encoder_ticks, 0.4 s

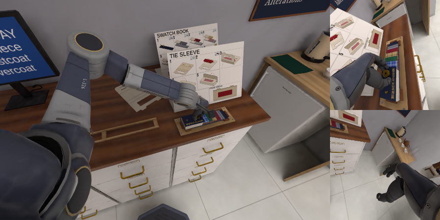R joints 13 104 77 122 -78 -114 -120, 251 -452 239, 0 0 -100, 99 -17 0, 63, tips 15 8 124, 24 85 125, 6 86 125, -10 40 66, -21 39 60. L joints 21 97 -118 89 60 -38 65, 549 28 61, 0 0 -100, -91 42 0, 27, tips 15 -26 124, 24 -68 126, 6 -68 125, -10 -40 64, -21 -40 58. Torso joints 758. Base. Head 21 50. Camera 106 27 604, 60 23 -77, 36 -93 0
2199,3234,2924,3439,1166,749,680,63,15,8,124,24,85,125,6,86,125,-10,40,66,-21,39,60,2291,3150,700,3059,2735,1617,2783,27,15,-26,124,24,-68,126,6,-68,125,-10,-40,64,-21,-40,58,758,0,0,2048,2287,2618

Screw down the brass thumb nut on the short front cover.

2200,3236,2920,3436,1163,747,683,62,15,7,124,24,86,125,7,86,125,-10,40,66,-21,39,60,2232,3140,721,3058,2677,1432,3039,27,16,-25,124,24,-68,126,6,-67,125,-10,-40,65,-21,-40,59,755,0,0,2048,2288,2617
